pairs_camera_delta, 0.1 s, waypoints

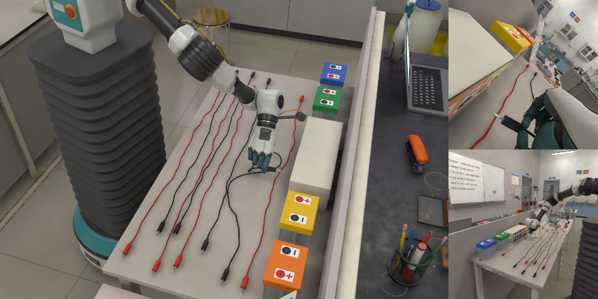R 123 68 1375, -11 88 47, -18 45 -88, 0, tips 17 37 106, 19 54 107, 6 45 63, -10 43 56, -22 42 51. Base. Camera 1019, 0 -74 -67

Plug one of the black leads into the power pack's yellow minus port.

position x=-5 y=+27 z=-30 rotation rx=-0.7 ry=+7.5 rz=+2.9 grip=+1 thumb thumb_x=+0 thumb_y=+5 thumb_z=-3 index index_x=+1 index_y=-5 index_z=-2 middle middle_x=+0 middle_y=+0 middle_z=+0 ring ring_x=+0 ring_y=-1 ring_z=+0 little little_x=+0 little_y=+0 little_z=+0 | base forward=+0 left=+0 turn_left=+0.0
